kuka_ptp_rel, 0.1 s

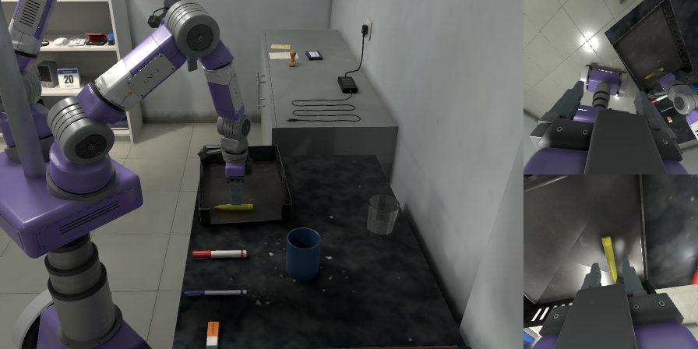R joints 9 40 -12 118 -36 19 61, 387 -277 51, 0 0 -100, -71 -71 0, 40. L joints -35 30 -3 85 -16 76 38, 430 -15 370, 0 0 -100, 0 -100 0, 94. Torso joints 222. Camera -371 -1090 805, 62 58 -52, 69 -73 0

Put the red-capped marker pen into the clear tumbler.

R: PTP_REL {A1 0.88, A2 -3.81, A3 0.87, A4 1.22, A5 0.88, A6 2.41, A7 -1.96}
L: PTP_REL {A1 -0.02, A2 0.05, A3 0.00, A4 -0.06, A5 0.00, A6 0.03, A7 0.02}
